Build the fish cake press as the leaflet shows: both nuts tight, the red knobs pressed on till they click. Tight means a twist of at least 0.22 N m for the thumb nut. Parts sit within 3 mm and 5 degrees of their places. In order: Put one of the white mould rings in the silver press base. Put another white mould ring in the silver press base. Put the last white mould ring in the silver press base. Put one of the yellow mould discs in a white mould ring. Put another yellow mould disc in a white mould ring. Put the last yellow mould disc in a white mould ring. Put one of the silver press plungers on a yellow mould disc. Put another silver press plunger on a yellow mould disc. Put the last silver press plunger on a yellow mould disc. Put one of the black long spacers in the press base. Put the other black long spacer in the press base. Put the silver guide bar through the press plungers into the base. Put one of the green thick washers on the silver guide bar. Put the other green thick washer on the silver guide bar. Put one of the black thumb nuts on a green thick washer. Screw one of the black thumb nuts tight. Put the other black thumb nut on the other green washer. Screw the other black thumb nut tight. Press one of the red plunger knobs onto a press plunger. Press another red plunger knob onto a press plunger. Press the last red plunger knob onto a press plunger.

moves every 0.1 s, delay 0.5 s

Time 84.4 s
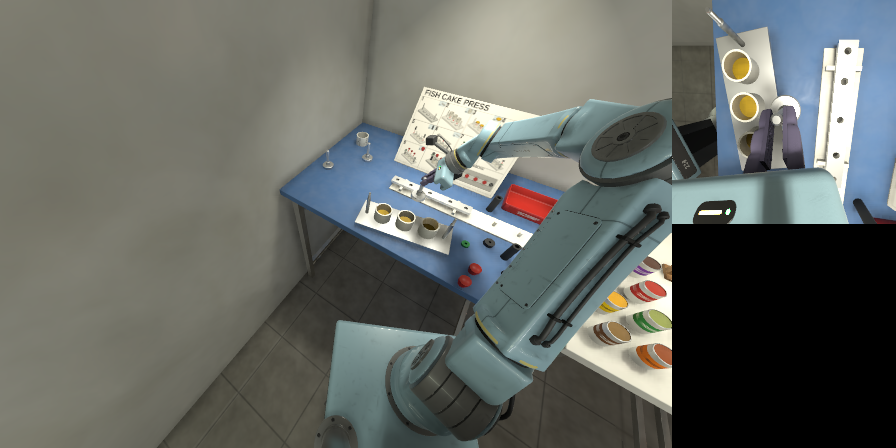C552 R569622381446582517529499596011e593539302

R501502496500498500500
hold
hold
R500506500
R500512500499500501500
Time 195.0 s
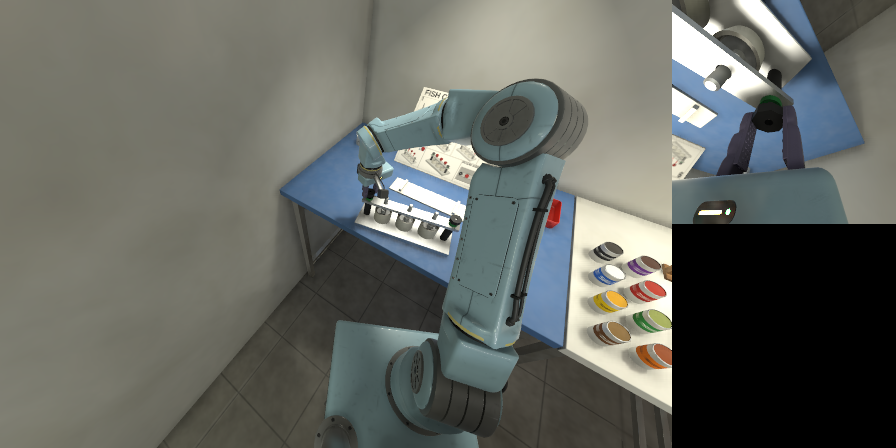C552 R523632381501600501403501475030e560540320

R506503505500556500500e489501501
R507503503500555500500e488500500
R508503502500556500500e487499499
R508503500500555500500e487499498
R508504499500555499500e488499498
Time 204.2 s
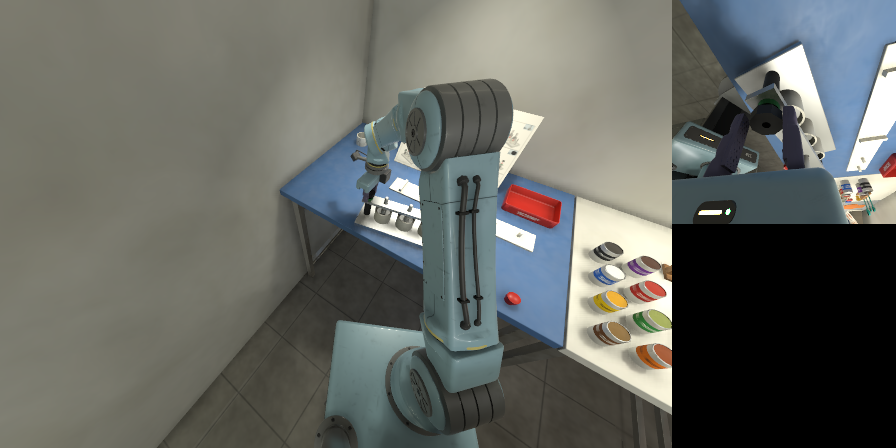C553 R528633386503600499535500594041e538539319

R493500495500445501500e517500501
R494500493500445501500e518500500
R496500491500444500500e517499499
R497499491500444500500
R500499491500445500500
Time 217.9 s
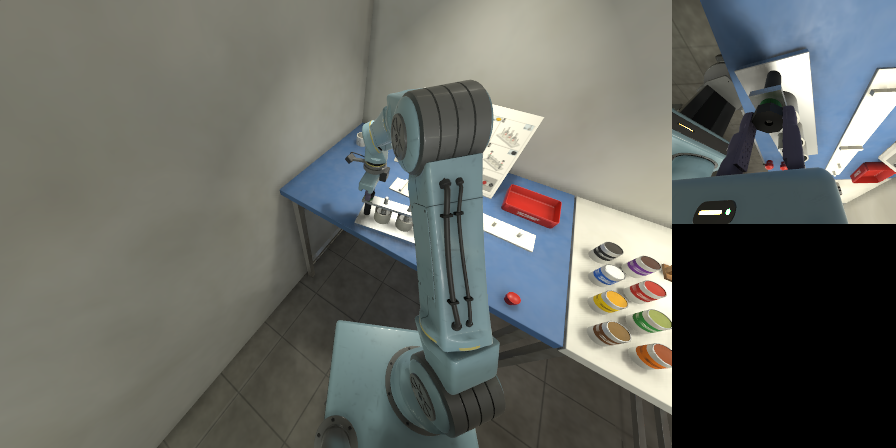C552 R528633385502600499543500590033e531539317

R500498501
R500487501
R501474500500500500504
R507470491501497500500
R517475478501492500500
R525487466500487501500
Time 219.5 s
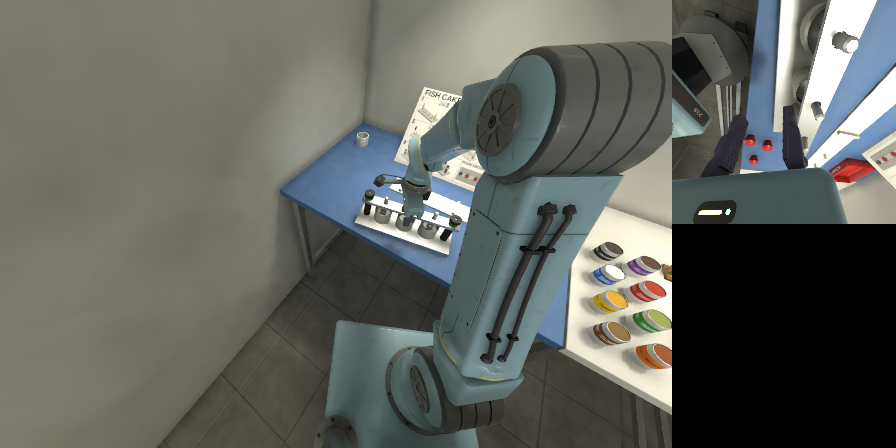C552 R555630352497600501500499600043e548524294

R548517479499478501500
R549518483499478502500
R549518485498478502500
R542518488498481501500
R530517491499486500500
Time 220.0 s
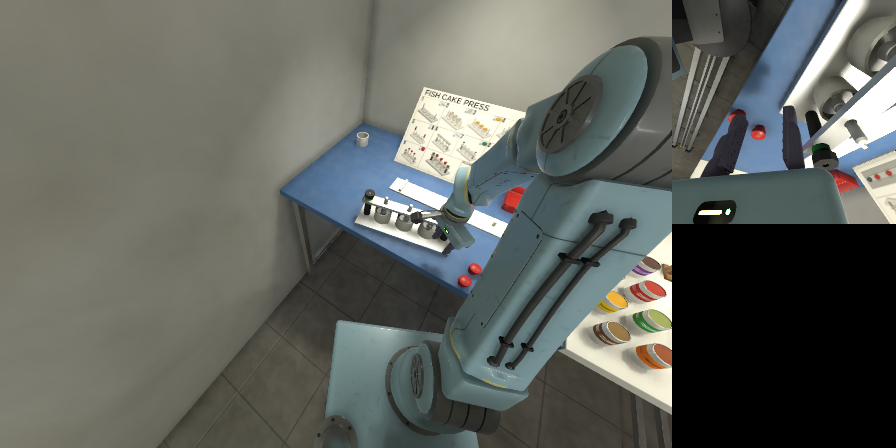C552 R579638336494600498462500592043e560523291

R516511496500493500500
R506504499
hold
hold
R500509501499499500500
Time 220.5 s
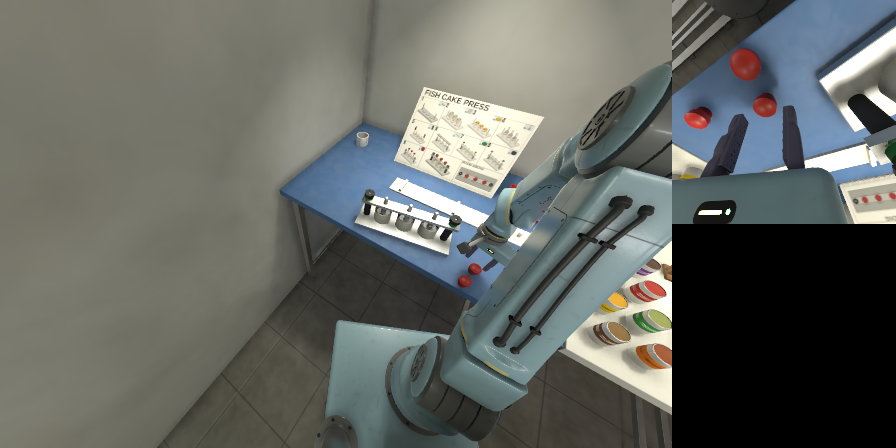C552 R599647330492599493435500576043e576529297

R500519502
R500522502
R499519500
R500511499
hold
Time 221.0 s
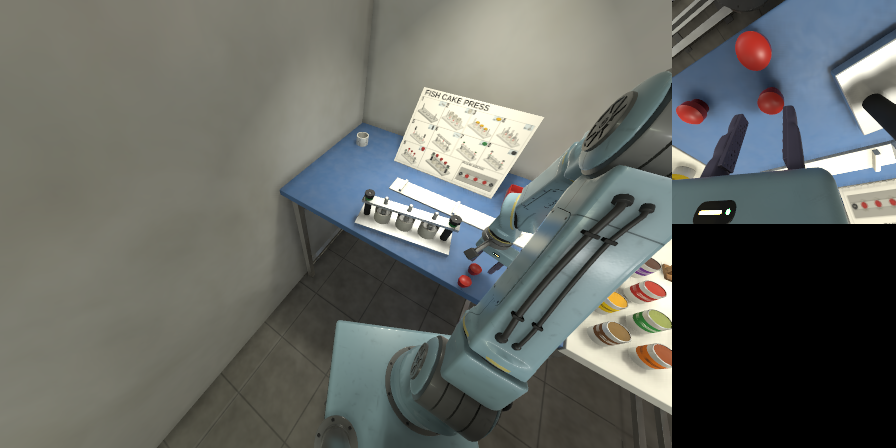C552 R600649330492599493433500574043e578530299

R500500500
R500500500500500500460
R500500500500500500460
R500500500500500500460
hold
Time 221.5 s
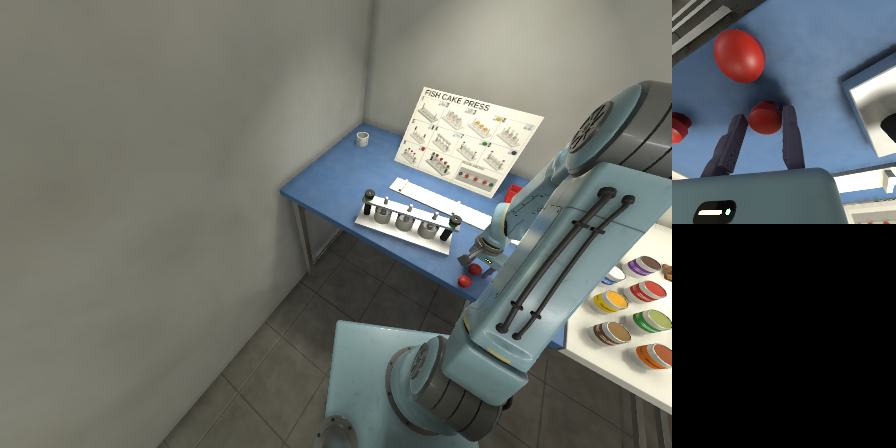C552 R600657330492599492433500574043e582535304

hold
hold
hold
hold
R498487500
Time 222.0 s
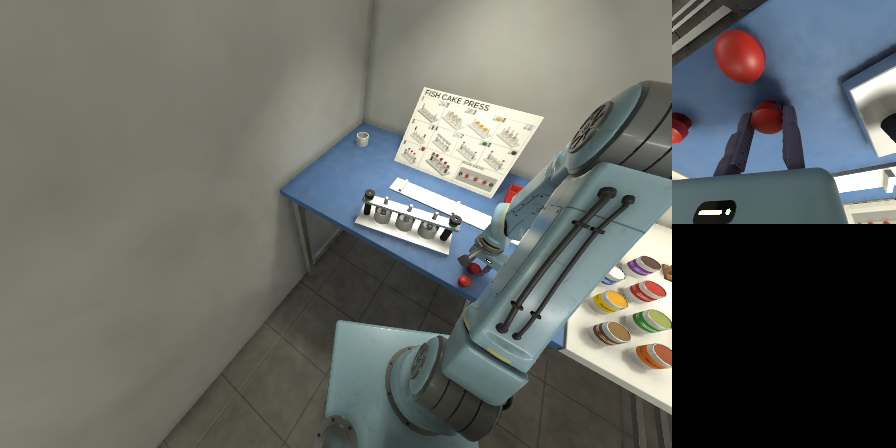C552 R600657330492599492433500574032e582535304

R495473500
R485464500
R475462502
R466464504500499500500
R463469508
R466473520
R472476531
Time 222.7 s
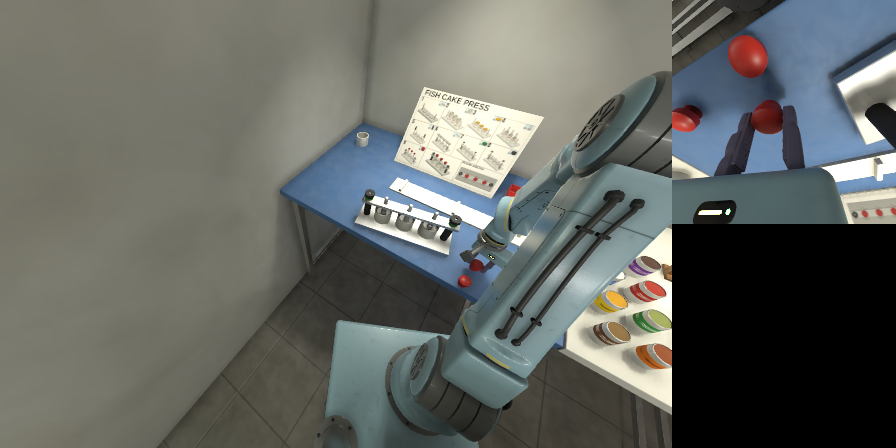C552 R597647330492599493433500574032e575529298

R479478539500499500500
R484480543
R488483546e502508520
R490486545
R493495534
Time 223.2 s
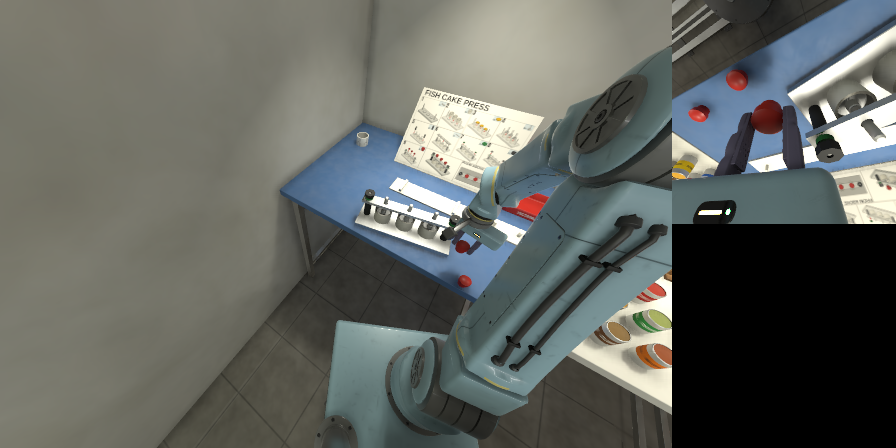C552 R580631338493599493432500574032e562523289

R494503521
R497505510
hold
hold
hold
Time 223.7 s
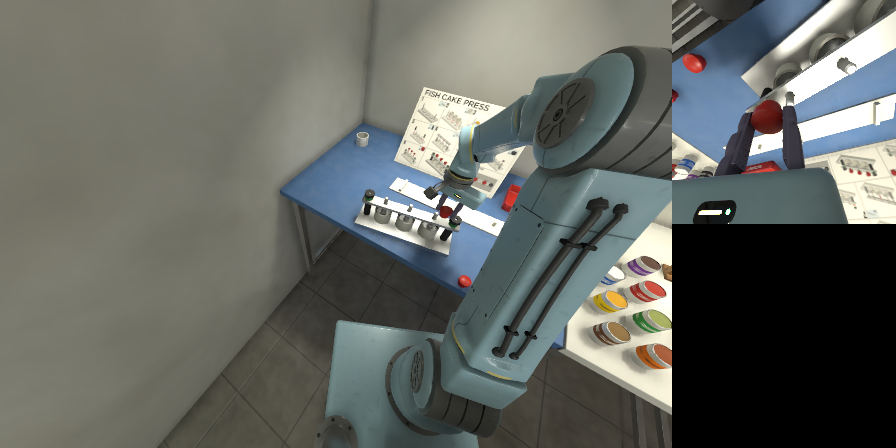C553 R573623361493599492432501573032e561527299

R500505499
R499510498
R499511498
R500509500
R500508500
R500509500
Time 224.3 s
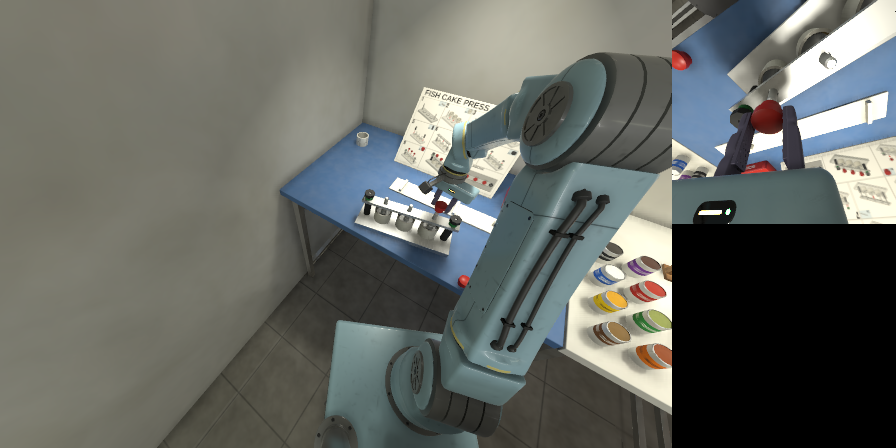C552 R572624363493600493432500573032e562528302

R500508500
R500510500
R500510499
R500509499
R500504499
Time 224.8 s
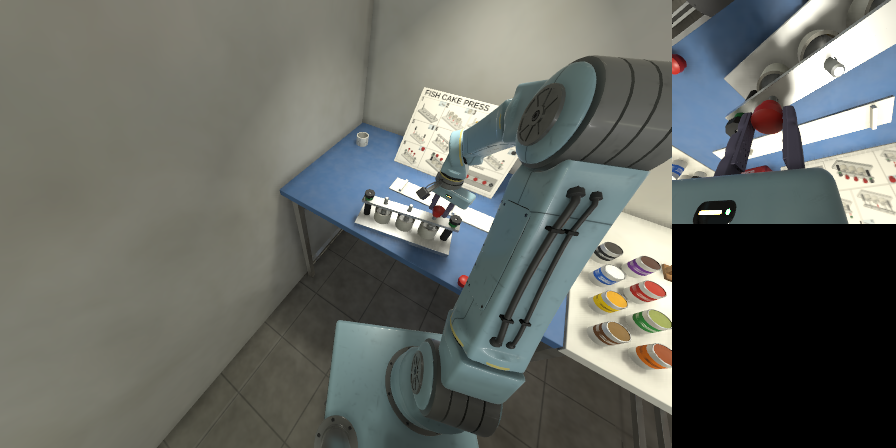C552 R572629363493599493432500573032e562529304

R500499500
R500495500
R500491500
R500492500
hold
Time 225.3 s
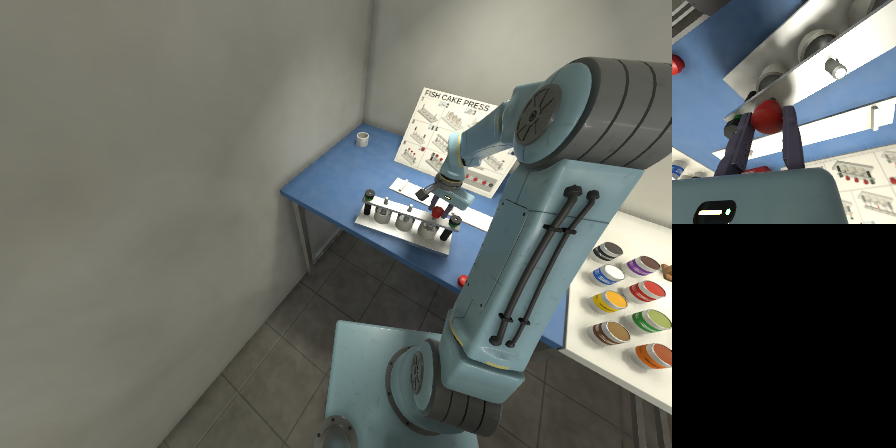C552 R572629363494600493432501573032e562529304

hold
hold
R500504500
R500509500
R500507500
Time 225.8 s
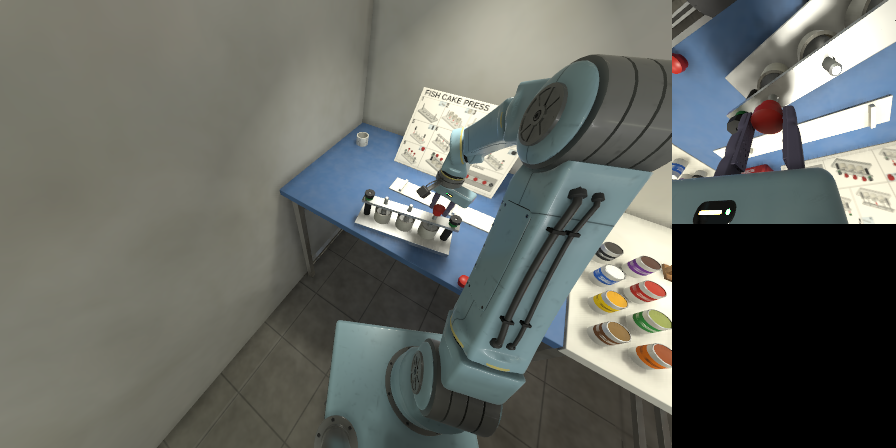C552 R572627363493599493432500573032e562529302

R500502499500500500510
R500500499500500500508
hold
hold
R500500500
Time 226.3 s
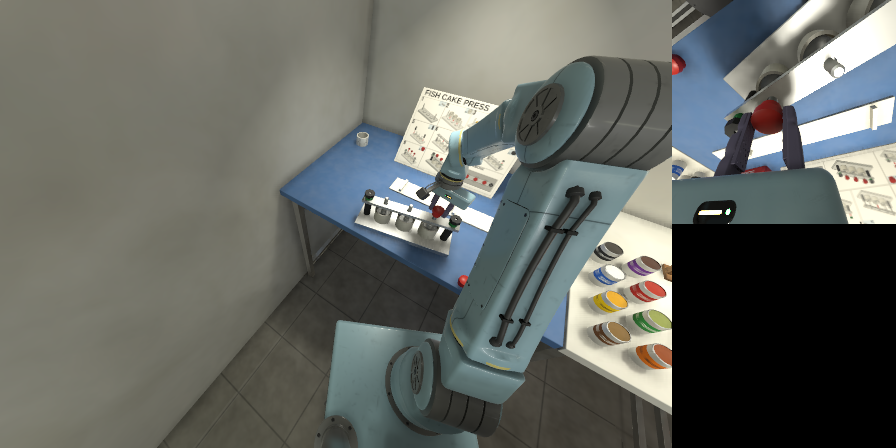C553 R572629363493599493432500573032e562529304

R500499501
R499496501
R499485500
R501475497500500500503
R506472486499500501500
R511477474
R514497466499500502500
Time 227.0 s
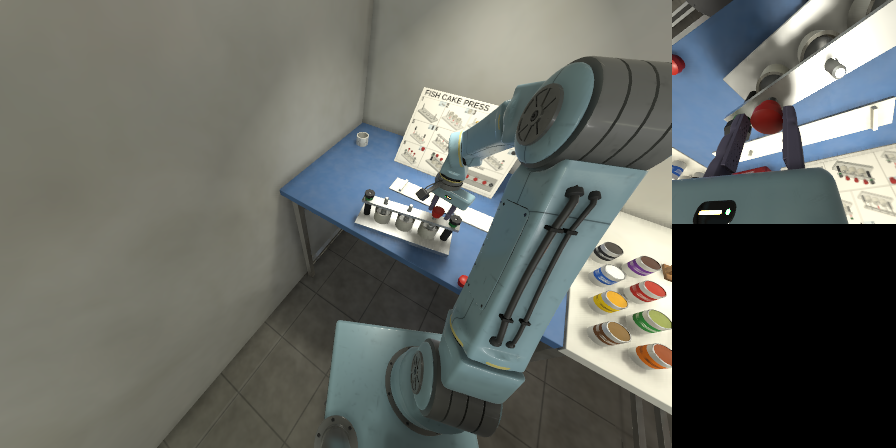C553 R572629363493599493432500573040e562529303

R515518463498500502500
R516529463498501502500
R515530462498501502500
R515530462498500502500
R515531463498500502500
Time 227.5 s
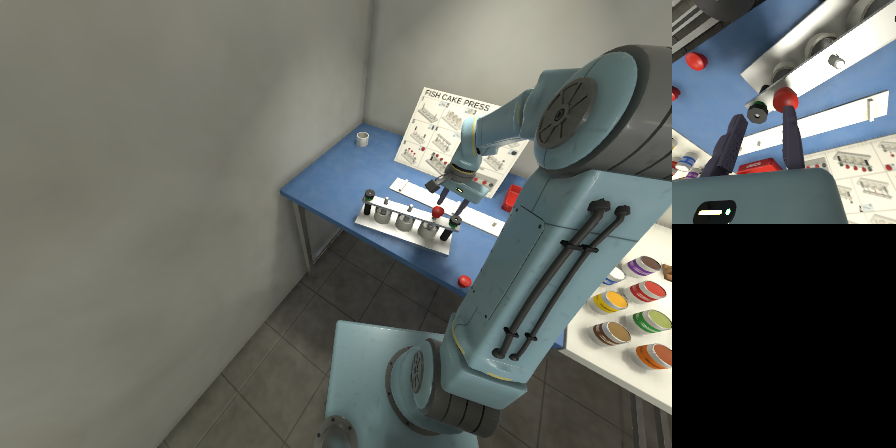C552 R576618353491599492432500573043e561524292

R515531463498501502500
R514530466
R511527473499500501500
R507521481
R503511491499500500500
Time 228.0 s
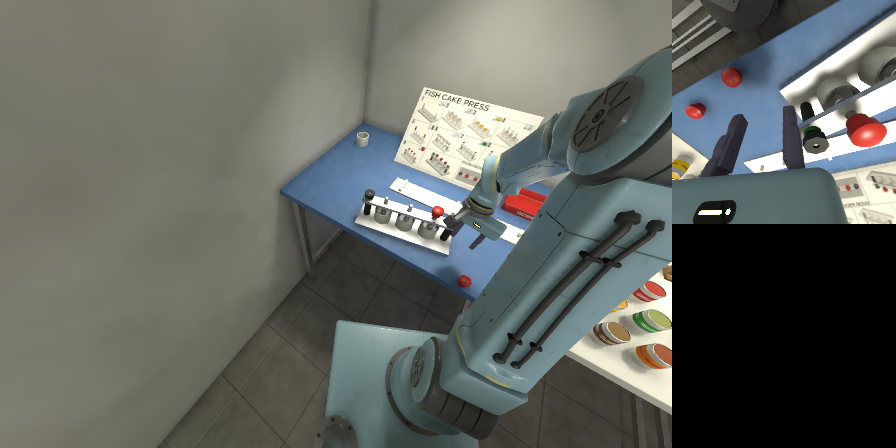C552 R583633334487599489432500574043e567524291

R501503497
hold
hold
R500510501500501500500
R499520502
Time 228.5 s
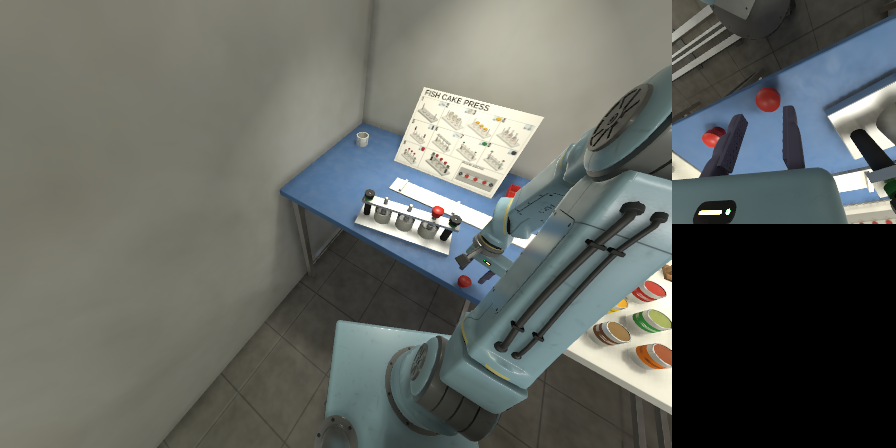C552 R589647320485598487433499574044e574527294

R500523501
R500519500
R500512499
R500504500
hold
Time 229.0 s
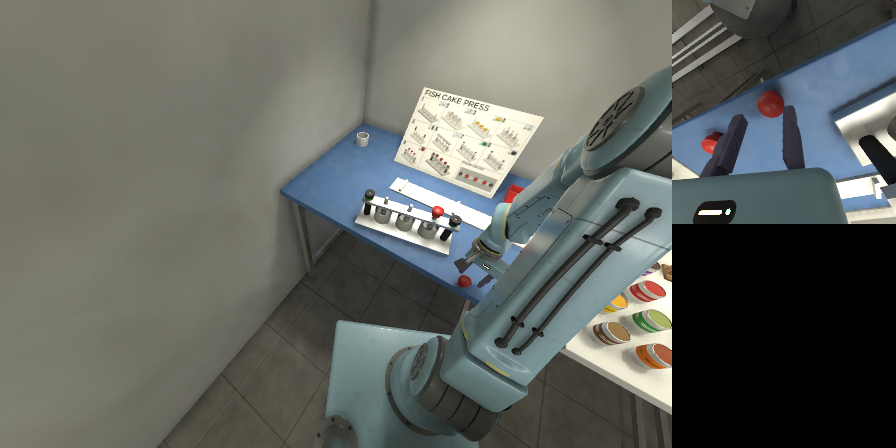C553 R589652320485598486433500575043e576529297

R500500501500500500460
R500500500500500500460
R500500500500500500460
R500500500500500500464
hold
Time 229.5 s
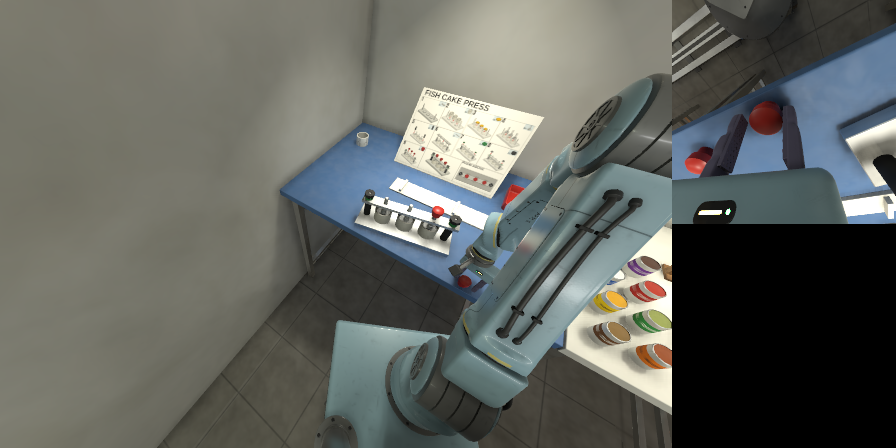C552 R589657320485598487433500575043e579532302

hold
hold
hold
R494489503
R486477506
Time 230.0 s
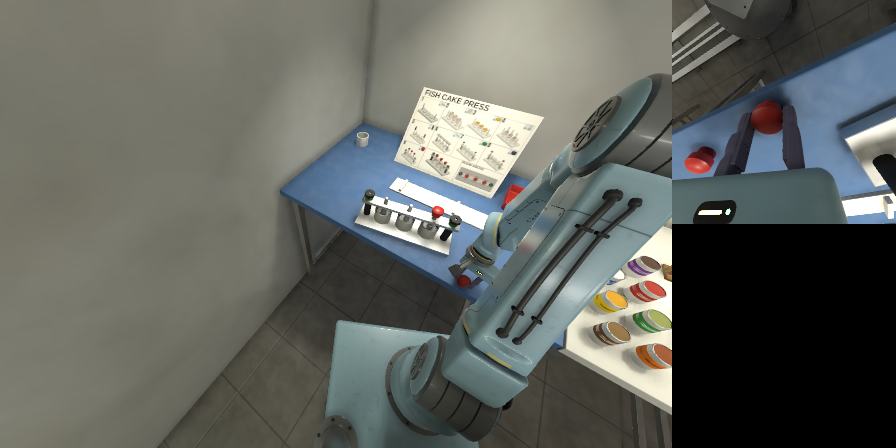C552 R589657320485598486433500575032e579532302

R475470510
R468470514
R465471519
R466472524500499500500
R470474531
R475476536
R479479540
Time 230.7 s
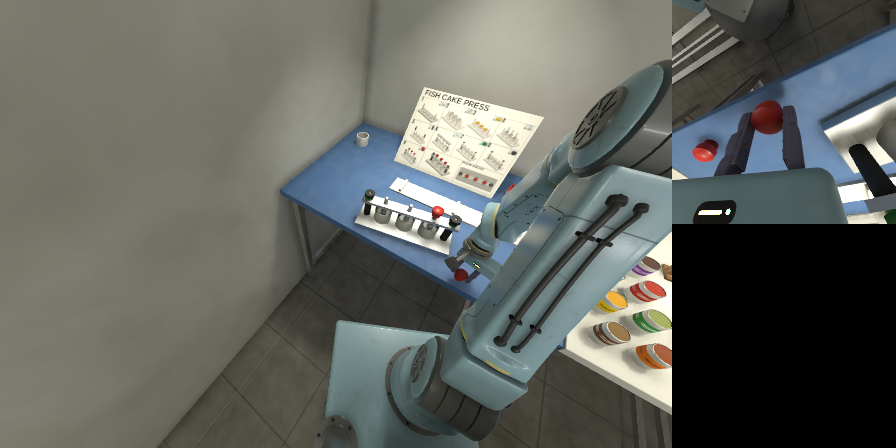C552 R581647323485598487434500575032e568526294

R481480542
R484482544
R486483545
R486484545501499501500
R487486543
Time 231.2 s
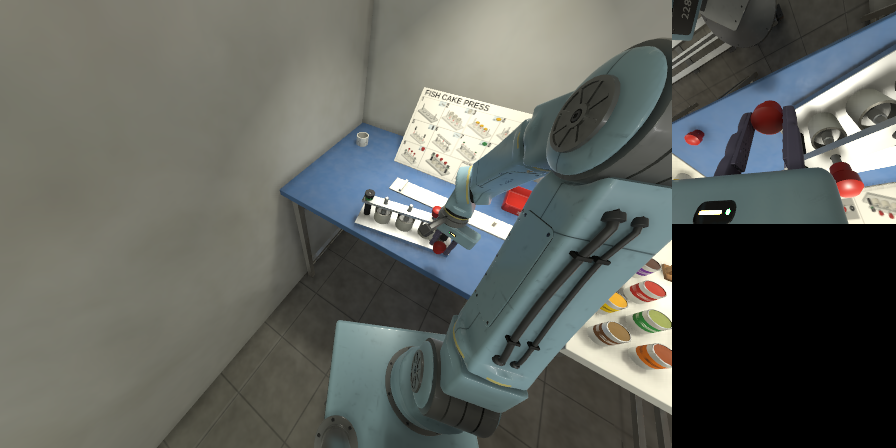C552 R564632342486598486433500574032e559524293

R490494533
R494503520500500500500
R497504509
R499502503
hold
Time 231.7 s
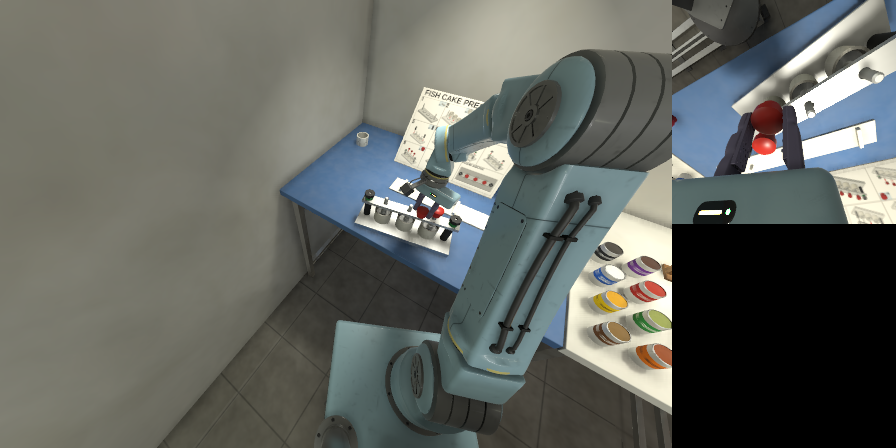C552 R556622366485598487432500573032e557529304

hold
R501506498
R501511497
R501512498
R500509499
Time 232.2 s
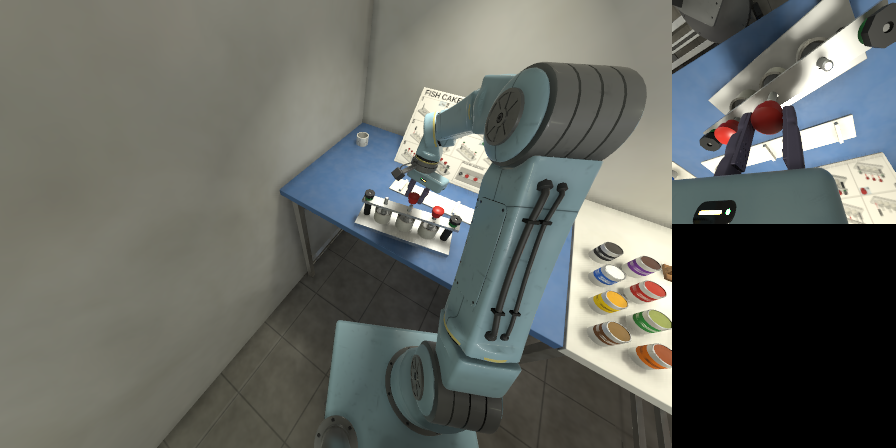C552 R554623371485598487432500573032e556532309

R500508500e504503503
R500510500
R500509500
R500510499
R500510500
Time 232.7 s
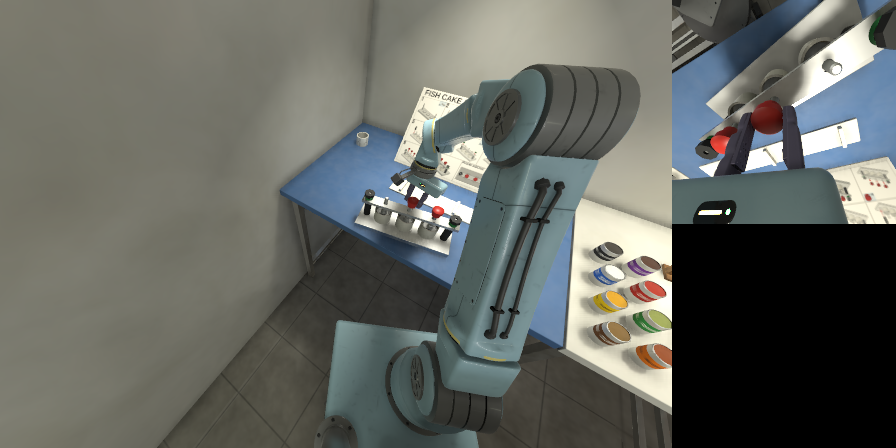C552 R554628370485598487432500573032e557532310

hold
R500504499
R500499499
R500495499
R500491500
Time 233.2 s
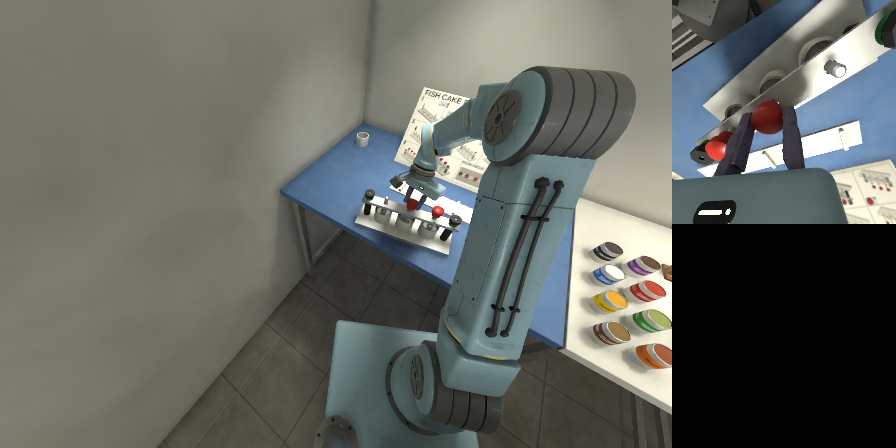C552 R554629371485598487432500574032e558533311

R500492500
hold
hold
hold
R500505500
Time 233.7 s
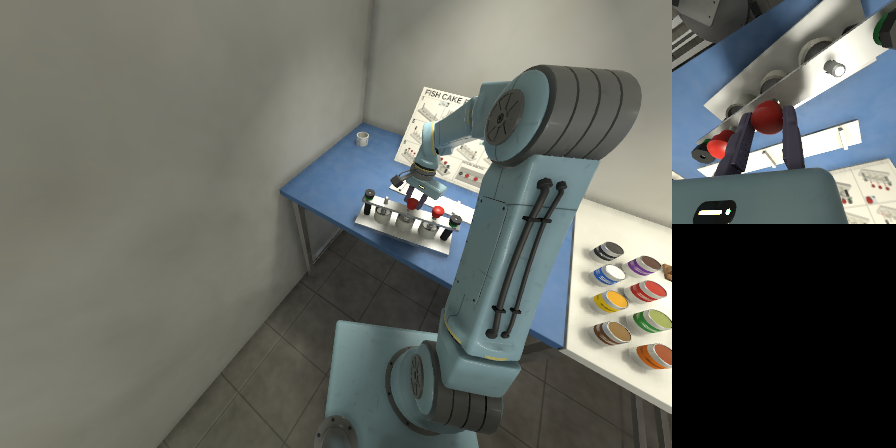C552 R554627370485598487432500573032e558532310

R500509500
hold
R500501499500500500510
R500500499500500500508
hold
hold
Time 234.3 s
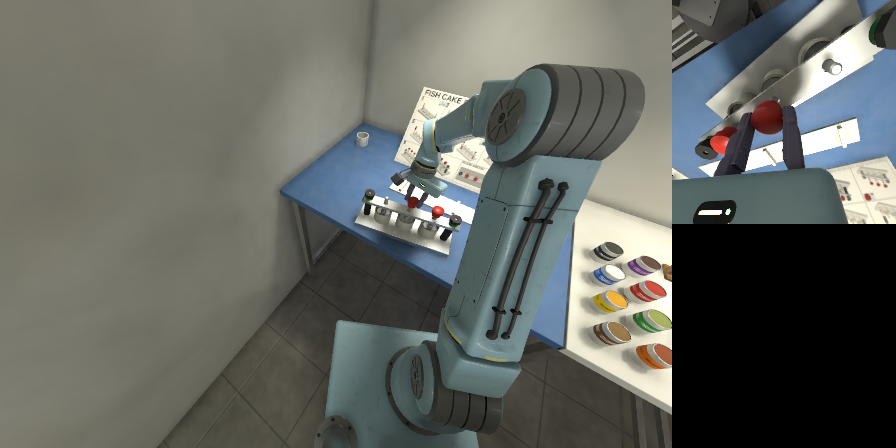C553 R554628370485598487432500573032e558533310

hold
R500499501
R499496502
R500484501
R503472497500500500503
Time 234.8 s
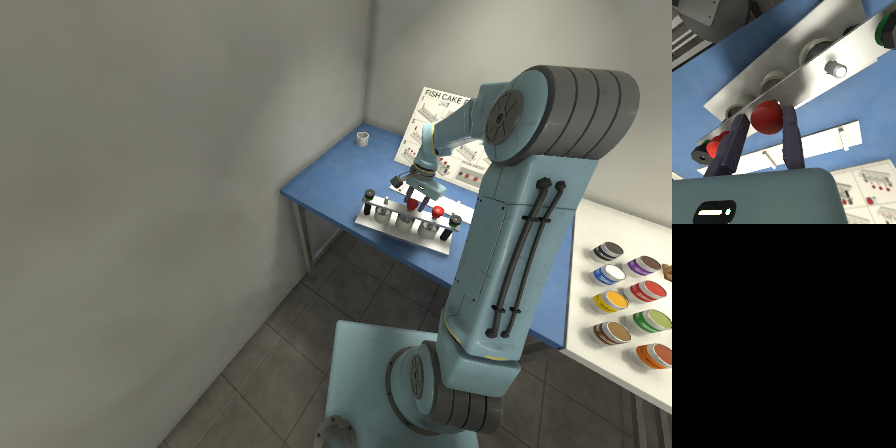C552 R554629370485598487432500573041e558533311

R512467488
R522469478501500499500
R531486469
R534506465501500499500
R537518465500501498500
R535519465501501498500
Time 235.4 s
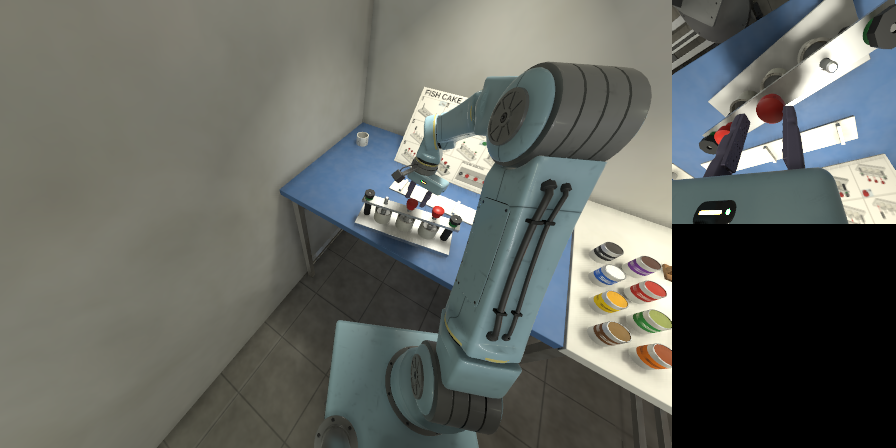C553 R556619368485598487432500573043e558529305

R536520464
R536519465501500499500
R536520465501500498500
R535520464
R536520464500500498500
